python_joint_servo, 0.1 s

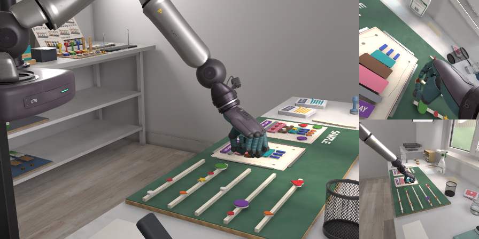R joints -47 63 -30 86 23 10 24, 610 220 789, -7 1 -100, 99 -15 -7, 5, tips 18 31 106, 18 61 108, 6 43 70, -9 40 62, -21 40 56. Torso joints 692. Camera 871 -883 1216, -36 89 -28, 93 37 -1
arm.servo_j([-0.814, 1.105, -0.532, 1.510, 0.402, 0.176, 0.425])
arm.gripper.move(0.005)
arm.move_thumb(0.018, 0.031, 0.106)
arm.move_index(0.018, 0.061, 0.108)
arm.move_middle(0.006, 0.043, 0.070)
arm.move_ring(-0.009, 0.040, 0.062)
arm.move_little(-0.021, 0.040, 0.056)
torso.move(0.692)

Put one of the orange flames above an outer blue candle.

arm.servo_j([-0.843, 1.241, -0.599, 1.199, 0.378, 0.392, 0.554])
arm.gripper.move(0.003)
arm.move_thumb(0.017, 0.032, 0.105)
arm.move_index(0.018, 0.058, 0.107)
arm.move_ring(-0.010, 0.040, 0.063)
